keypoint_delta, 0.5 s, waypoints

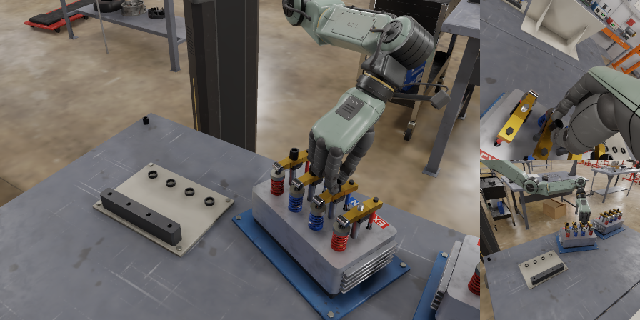R 173 507 594, -3 100 -1, -83 -3 -56, 2, tips 14 40 148, 25 69 150, 8 54 84, -13 51 74. Base. Camera 703, 0 61 79, 100 1 0

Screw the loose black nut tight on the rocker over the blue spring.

R500499501506500503495500495t507495499i496506499m500500499r500500500 B500500500
